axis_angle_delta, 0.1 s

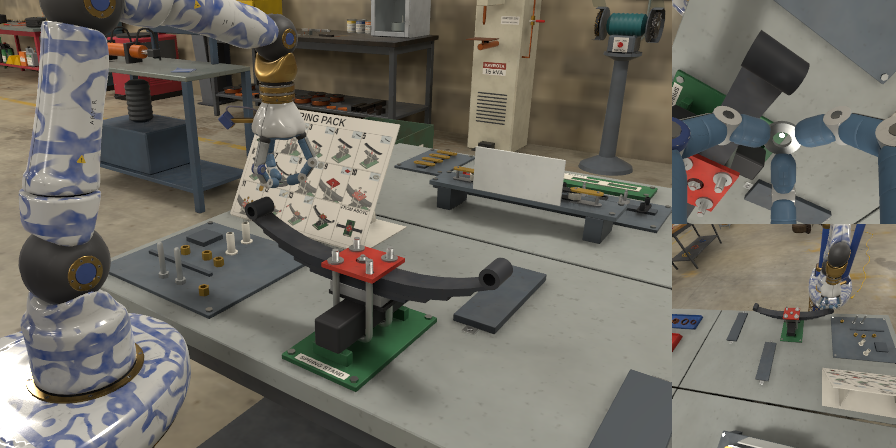R 458 -26 1096, 0 1 -100, 100 8 0, 20, tips 0 -19 132, 16 8 132, -16 9 133. Base. Camera -306 -750 1441, 73 57 -38, 61 -79 -2

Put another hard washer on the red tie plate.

position: -0.7 -5.5 1.2; rotation: -0.45 0.26 -0.86 1.1; gripper: 0.5; thumb: 0.0 0.2 -0.1; index: -0.4 -0.2 -0.3; middle: 0.5 -0.3 -0.3
base: 0.0 0.0 0.0
